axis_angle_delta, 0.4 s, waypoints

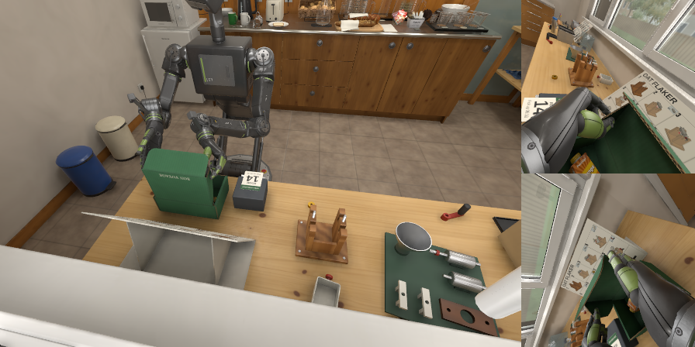R 627 -22 255, 44 90 -4, 76 -39 -51, 29, tips 56 104 74, 27 143 97, 4 153 102, -17 148 94, -40 122 85. L 668 133 192, 90 -10 -43, -11 -99 0, 0, tips 17 -47 122, 16 -62 125, 7 -44 68, -10 -40 61, -21 -39 55. Base. Camera 1180 422 756, -69 -14 -71, -18 98 -2

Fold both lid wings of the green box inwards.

right position: -1.1 0.4 -0.4; rotation: 0.40 -0.46 0.80 0.6; gripper: 2.9; thumb: 0.0 0.0 0.0; index: 0.0 -0.1 0.1; middle: 0.0 0.0 0.0; ring: 0.0 -1.0 1.2; little: 0.1 0.2 -0.2
left position: -0.9 -0.7 -0.6; rotation: 0.22 0.14 -0.96 0.3; gripper: 0.1; thumb: 0.0 -0.8 -0.3; index: 0.2 1.3 -0.4; middle: 0.0 0.0 -0.4; ring: 0.0 -0.1 -0.4; little: 0.0 -0.1 -0.3
base: 0.0 0.0 0.0
